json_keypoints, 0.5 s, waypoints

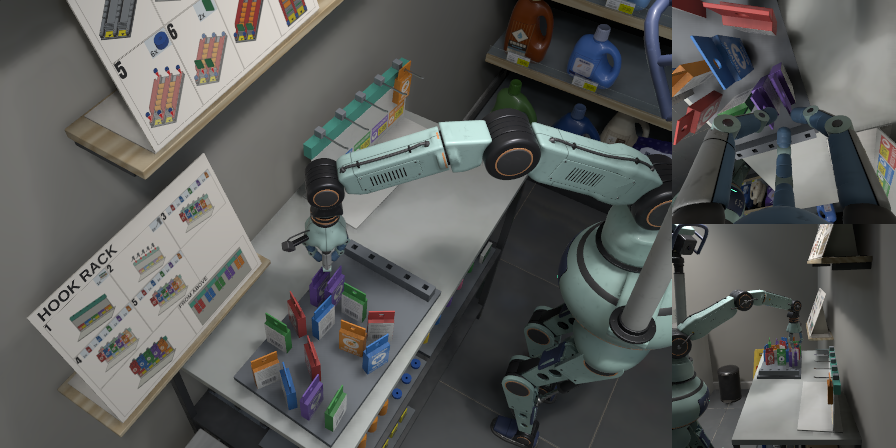R 546 386 993, 0 0 -100, 54 -84 0, 19, tips 0 -18 147, 15 9 147, -15 9 147. Base. Camera 107 1094 2184, 31 -53 -79, -86 -50 0
{"arm": {"points": [546.0, 386.3, 1112.8, 535.0, 402.5, 992.8, 556.1, 369.8, 992.8], "thumb": [0.0, -17.5, 146.6], "index": [15.2, 9.0, 146.9], "middle": [-14.8, 8.7, 146.6]}, "base": [0.0, 0.0, 0.000]}

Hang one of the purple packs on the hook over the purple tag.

{"arm": {"points": [547.5, 386.4, 1089.0, 539.6, 397.8, 969.0, 554.3, 374.5, 969.0], "thumb": [0.0, -12.6, 146.6], "index": [10.2, 6.0, 146.9], "middle": [-10.8, 5.7, 146.6]}, "base": [0.0, -0.1, 0.000]}
